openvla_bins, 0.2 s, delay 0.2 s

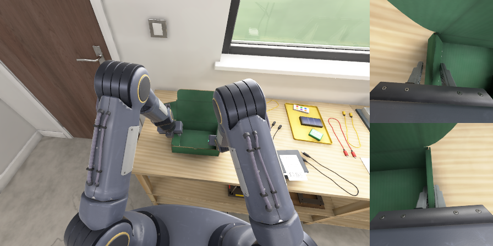R 169 87 872, 5 6 100, 100 7 -6, 11. L -51 57 870, 17 36 92, 99 -2 -17, 37. Base. Head 6 52. Camera 767, 0 -61 -79

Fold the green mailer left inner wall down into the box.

128 128 128 128 128 128 25 126 129 128 142 125 129 84 128 128 128 128 128
